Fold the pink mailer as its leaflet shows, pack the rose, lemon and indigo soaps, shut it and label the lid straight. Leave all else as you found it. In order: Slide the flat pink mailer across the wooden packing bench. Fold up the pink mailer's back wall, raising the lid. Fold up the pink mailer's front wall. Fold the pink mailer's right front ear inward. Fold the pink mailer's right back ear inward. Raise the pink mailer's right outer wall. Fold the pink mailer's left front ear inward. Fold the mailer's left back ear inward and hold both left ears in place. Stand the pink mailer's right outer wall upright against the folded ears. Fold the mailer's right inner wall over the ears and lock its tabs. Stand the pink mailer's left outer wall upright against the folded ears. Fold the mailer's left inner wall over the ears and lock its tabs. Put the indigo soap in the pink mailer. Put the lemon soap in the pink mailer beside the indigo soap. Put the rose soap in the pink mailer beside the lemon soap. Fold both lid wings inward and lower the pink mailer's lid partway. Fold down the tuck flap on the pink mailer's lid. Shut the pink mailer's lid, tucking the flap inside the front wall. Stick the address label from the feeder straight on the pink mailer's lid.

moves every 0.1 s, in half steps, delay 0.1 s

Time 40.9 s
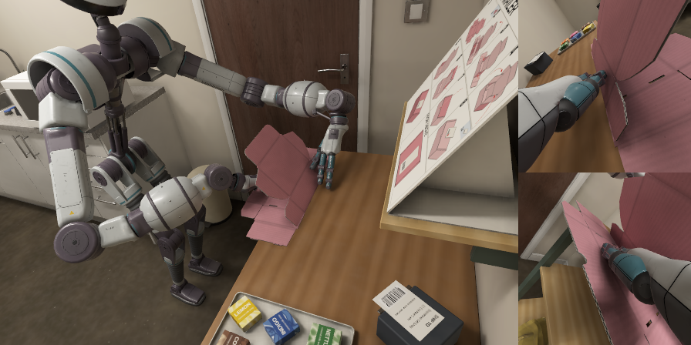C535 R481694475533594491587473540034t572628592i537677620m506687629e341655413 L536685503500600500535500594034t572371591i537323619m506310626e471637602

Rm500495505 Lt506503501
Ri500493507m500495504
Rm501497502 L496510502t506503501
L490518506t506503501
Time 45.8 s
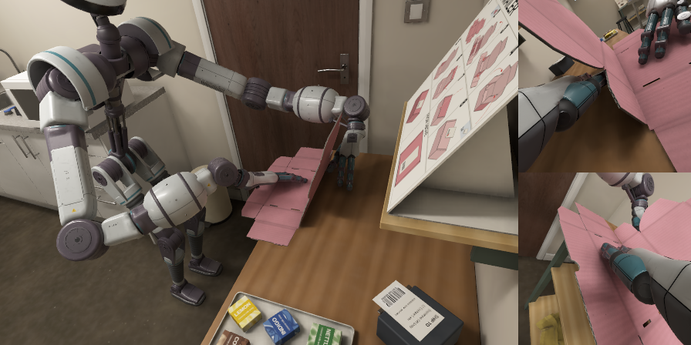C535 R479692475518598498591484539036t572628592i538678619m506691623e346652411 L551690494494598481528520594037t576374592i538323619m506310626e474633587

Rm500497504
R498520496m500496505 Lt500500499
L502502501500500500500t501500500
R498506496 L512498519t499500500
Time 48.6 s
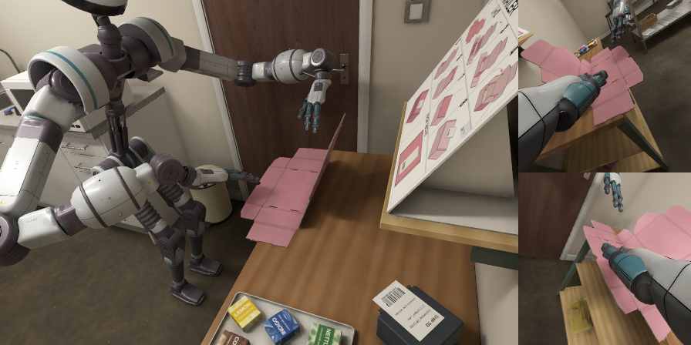C535 R438673464509599505590489542035t572628592i537677620m506689626e312623390 L532661556499600493529507595035t572372592i537323619m506310626e459629650

L497498501
hold
L500500500
hold
hold
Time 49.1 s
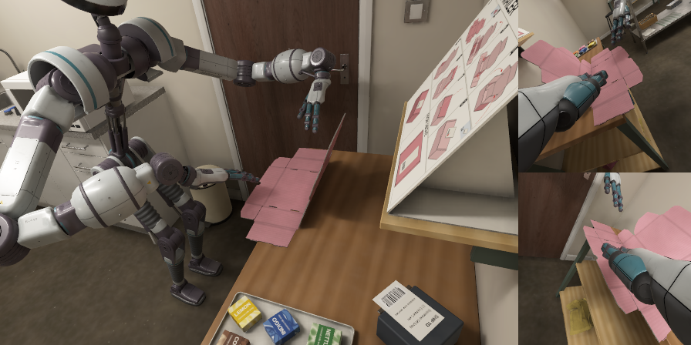C535 R438673464509599505590489542035t572628592i537677620m506689626e312623390 L532661556498600493529507595035t572372592i537323619m506310626e459629650

hold
Lt517511504i499502502m500501500
Lt536545521i496507506m500504502
Lt528587540i494513509m500518506
Lt485618546i494514508m500524505
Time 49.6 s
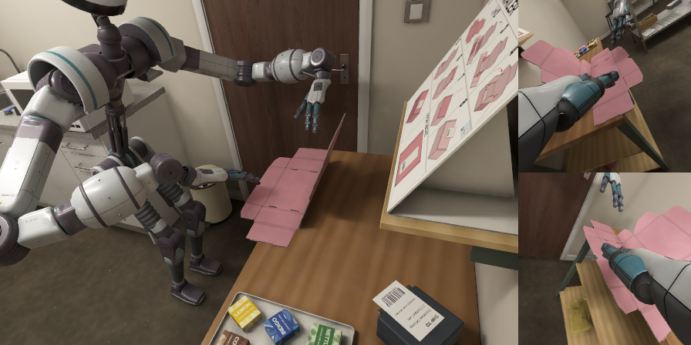C535 R438673464509599505590489542035t572628592i537677620m506689626e312623390 L532661556499600493529507595056t599397604i535328624m506314628e459629650

Lt430623524i496510505m500522501
Lt422585503
hold
Lt477520488
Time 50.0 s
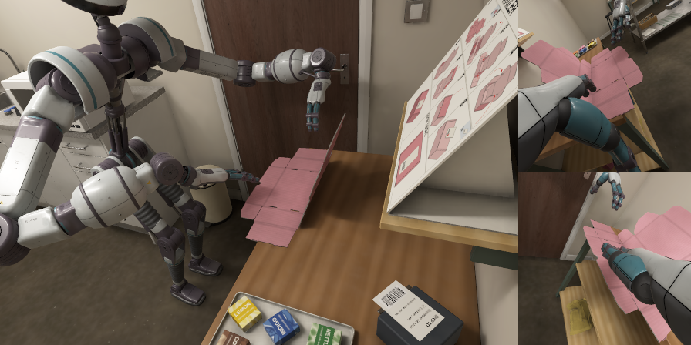C535 R438673464509599505590489542035t572628592i537677620m506689626e312623390 L532661556499600493529507595119t536531640i530340630m506339631e459629650

Lt492510492
hold
R497502501 L498500496t498497500i500502502m500502502
R482508499501498498500 L491500476502502501500t499493506i500505505m500505505
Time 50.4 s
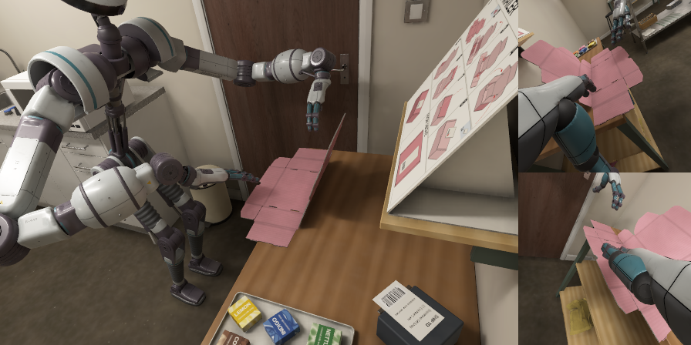C535 R438673464509599505590489542035t572628592i537677620m506689626e312623390 L532661556498600493529507595119t522544631i530340630m506340631e459629650

R466516499502496497500 L483502453t500490509i500508508m500508508
R456520495502494497500 L478500438503502499500t500489509i500510509m500510509e512506472
R456520495502494497500 L476500437503502499500t500489508i500511509m500511509e512506472
R458522496502496497500 L478498438501504498500t500491506i500512509m500511509
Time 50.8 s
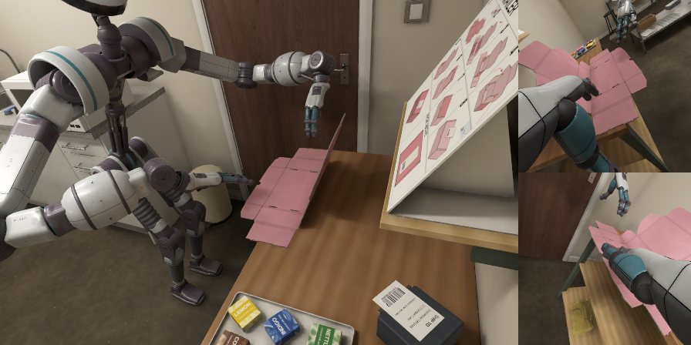C535 R431676464511599506589487545035t572628592i537677620m506689626e306618389 L528661547498600495530505595119t521533640i530350640m506349641e461630646

R462526498504496498500 L477504440i500512508m500511508
R464528498502496497500 L479500441501502498500t500497502i500512508m500512508
R465530496503496495500 L478500438503502499500t500498501i500511507m500512507
R470532496503496495500 L478500438t500498501i500511505m500511504
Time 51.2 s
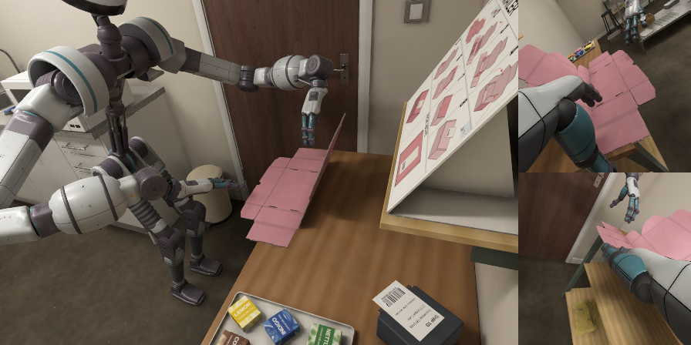C535 R423682464514599508587484547035t572628592i537677620m506689626e299611388 L524661534499600496532504595119t521525646i530364650m506363651e463632639

R475534495503496495500 L476500437500504500500t500495503i500511503m500511502
R488540497503498495500 L478502438500504500500t500493505i500511502m499511501
R499544497503498495500 L478500438500504500500t500490505i500509500m499511500
R508546498505498496500 L480500439501502498500t500489504i500509500m500511500
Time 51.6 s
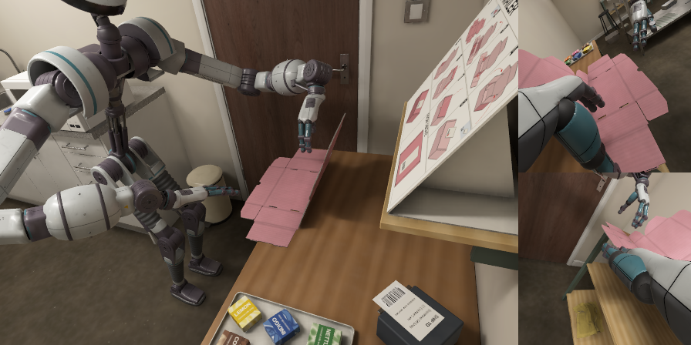C535 R419689463518598511585479548035t572628592i537677620m506689626e294608389 L519662522499600497535503594119t521519650i530378655m506378655e466635631

R511544497503500495500 L478500438501502498500t500489503i500509500m500511500
R516542500503500495500 L478500438503502499500t500490501i500509500m500511500
R520538502503500495500 L477500440503504499500t500490501i500505500m500505500
R527534502503500495500 L478502438t500490500i500505500m500504500
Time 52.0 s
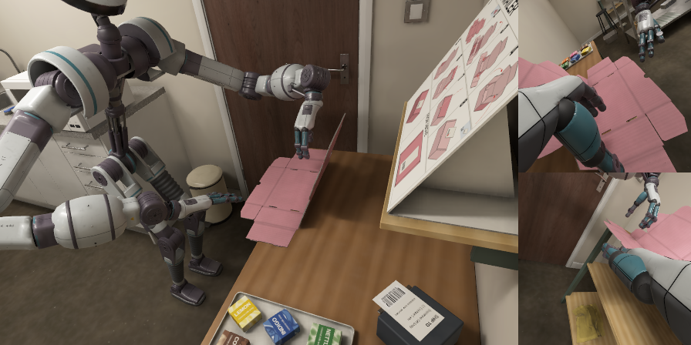C535 R422698463521597513584475548035t572628592i537677620m506689626e295614390 L515662509499600499536501593094t522505653i529390655m506392654e468636622

R528534503502500497500 L478504438500502500500t500490500
R532530505502500497500 L477504440500502500500t500496500i500501500m500501500
R536524505502500497500 L478506443501504498500t500492501i500507500m500504500
R539516509502500497500 L482522455t500499500i500501500m501500500
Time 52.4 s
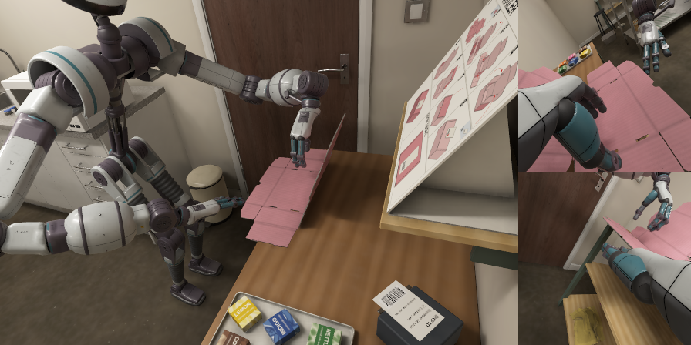C535 R429704464523596515583472548035t572628592i537677620m506689626e299621393 L510662497500600500538501592081t522495653i529393655m506394654e469637612

R542510511500500496500 L487538467t500497500m500499500
R545506510500500496500 L493550480500500500500t500499499m500498500
R542504511502500497500 L495552485t500494500i500504500m500502500
R526504506 L498536492t500484499i500512499m500506499
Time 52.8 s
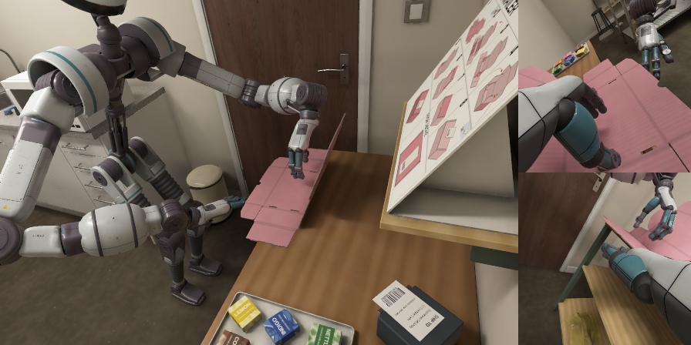C535 R437707466526595516582470548035t572628592i537677620m506689626e305628395 L508670490500600500539500592077t522491653i529395655m506394654e468640606

Lt499500500i500499500m500499500
Lt500504500m500497500
L499500502t500508500
Lm500499500
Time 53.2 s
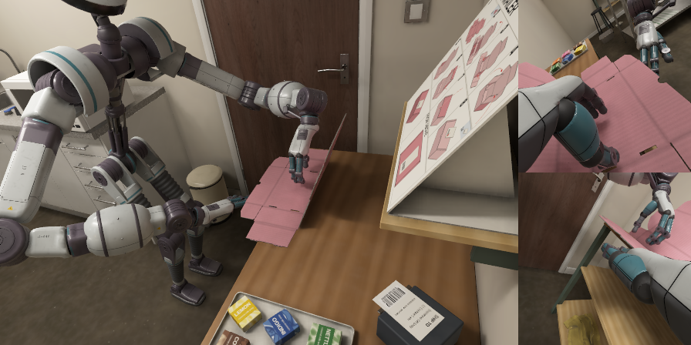C535 R440707467526595517582469547035t572628592i537677620m506689626e307631396 L508673490500600500539500592073t521488653i529396655m506394654e467642605

hold
hold
L502500501
hold
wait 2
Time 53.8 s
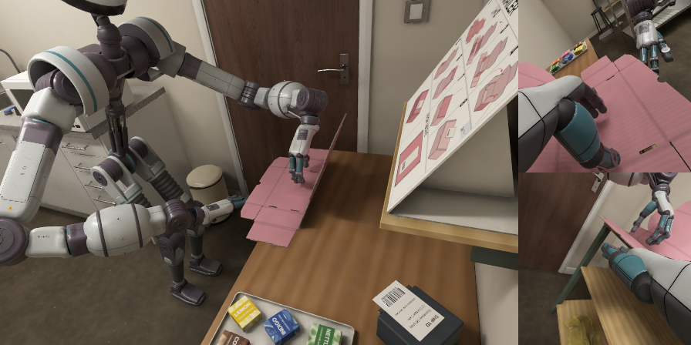C535 R440707467526595517582469547035t572628592i537677620m506689626e307631396 L508674490500600500539500592075t521490653i529395655m506394654e467642605

R499498497 L498510499
R498498496 L497520498
R496498495 L497526498
R496498495 L497524498500498500500
R496496495500498500500 L497524498
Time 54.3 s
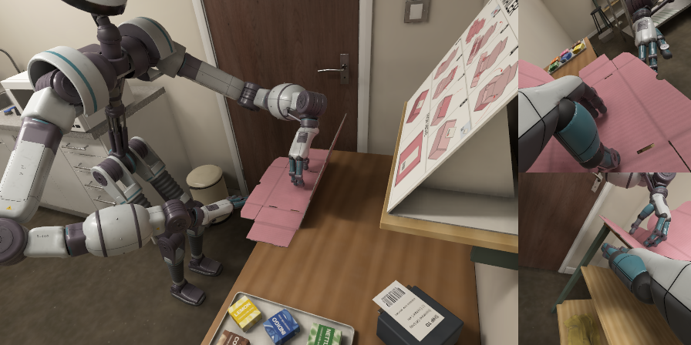C535 R439707466526595517582469547035t572628592i537677620m506689626e307630395 L508677490500600500539500592075t521490653i529395655m506394654e466643605

R496494495 L497522498
R491480499 L498522499i501498500
R489466503 L498522499
R491454504m500501499
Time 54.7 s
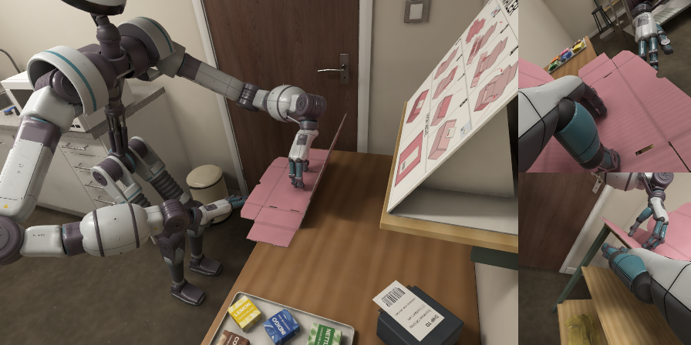C535 R438705465526595517582469548035t572628592i537677620m507689627e306627394 L507678489500600499538500592076t521491653i529396654m506394654e466644605

R497450501
R504448498498500503500m499502497 Li501496501
R509448493495500509500 Lm499498501
R512448491494500510500
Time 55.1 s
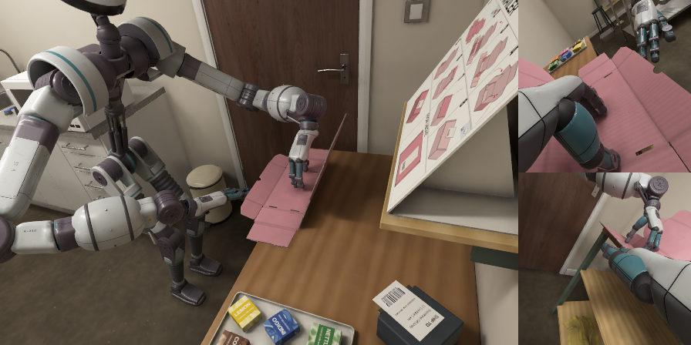C535 R436696466525596516582471549034t572628592i537677620m507687629e305623392 L507678489500600500538500592076t521491653i529396654m506395654e466644605

R515448490494500510500m498505494 Lt501498501i501495500
R520450486493500512500 Li501494500
R524452486495500513500m498505494
R531454483495500513500m498505494 Lt501498500i501495500
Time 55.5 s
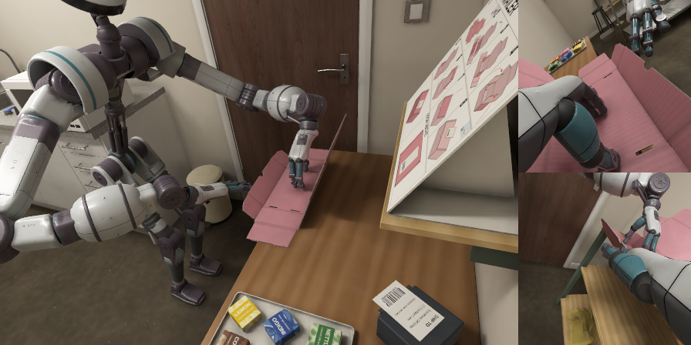C535 R437686464516598510584481550034t572628592i537677620m507687629e309621390 L507678489500600499538500592076t521491653i530395655m505394655e466644605

R533458483493502512500m498506493 Lt501500500i501497500m501500500
R539462481493502512500 Lt501496500i500502500m500502500
R542468480493502512500 Lt501492500i500505500m500503500
R542476480493502512500m496507492 Li500505500
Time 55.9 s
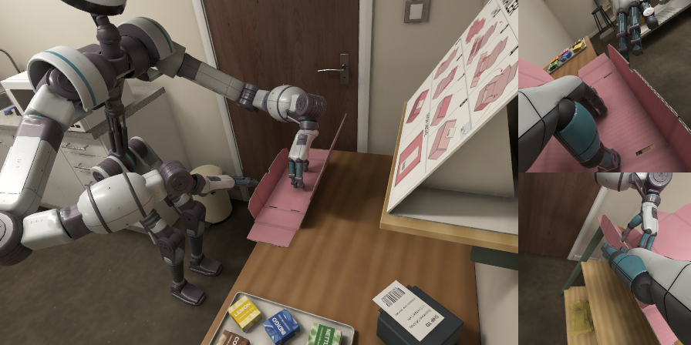C535 R442678461506600505585492551034t572628592i537677620m508687628e318621389 L507678489500600499538500592076t521491653i530395655m506394654e466644605

R538482483494502510500m495507492 Lt501492500i500504500
R535488484494502510500m495506492 Lt500494500i500502500m501501500
R535494484494502510500m494504494 Lt500496500i500501500
R534504485495504509500m494502496
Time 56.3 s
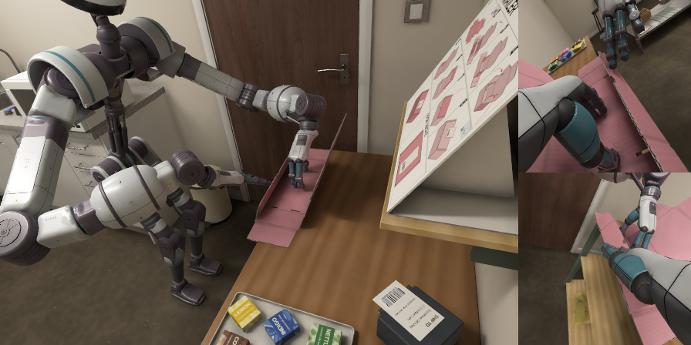C535 R449674457498600500585502552037t572628592i537677620m508692623e329623389 L507678489500600500538500592074t521490653i529396655m505395654e466644605

R533512487 Lt501498500i501500500m500499500
R529520487m494503497
R526522487m494500501 Lt501499500
R517518491m494501499
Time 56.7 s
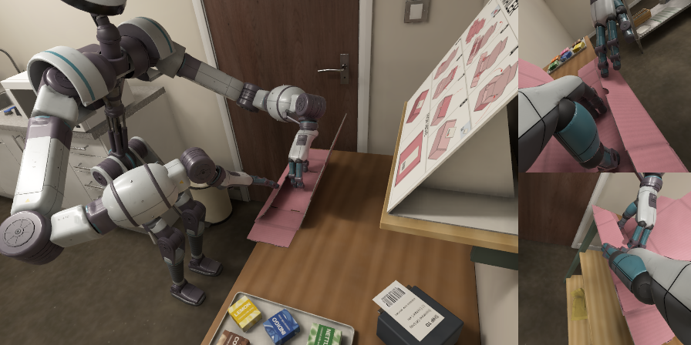C535 R454675455495600498585506552037t572628592i537677620m507694620e335625390 L507678489500600500538500592074t521490653i529395654m506395654e466644605

R510512494m493498502
R507510495499504506500m493498502 Li501499500
Rm492497503
hold
